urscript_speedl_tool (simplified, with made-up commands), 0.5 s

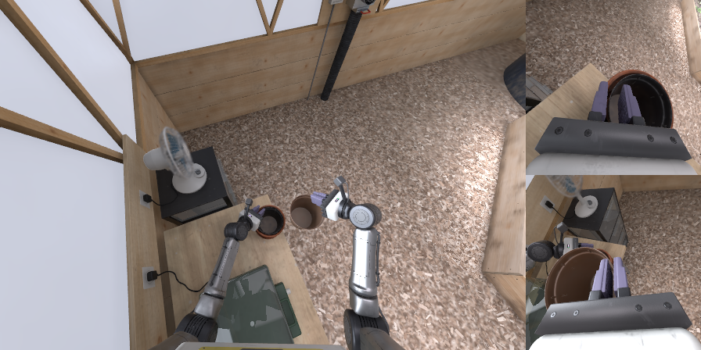R 199 630 212, -64 57 51, 69 14 71, 7. L -15 831 214, 53 57 63, 81 -14 -57, 20. Base. Head 1 64. Camera 1006, 0 90 44, 100 0 0

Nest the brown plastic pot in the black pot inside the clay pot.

right: speedl(in_tool([0.000, 0.000, 0.000, 0.00, 0.00, 0.00]), a=5)
right: rq_move(244)
left: speedl(in_tool([0.057, -0.013, -0.097, 0.00, 0.00, 0.00]), a=5)
left: rq_move(92)
set_base([0.000, 0.000, 0.000])
set_head([0.00, 0.00])
